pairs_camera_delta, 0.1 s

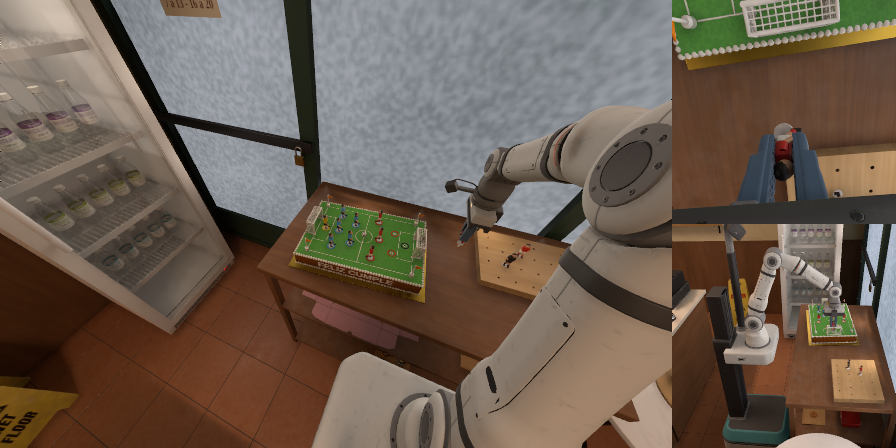R 368 31 640, 1 69 73, 36 -68 64, 12. Base. Camera 679, 0 -69 -72

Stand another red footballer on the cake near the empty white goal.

position x=-62 y=-13 z=+3 rotation rx=+0.0 ry=-18.4 rz=-18.6 grip=-3
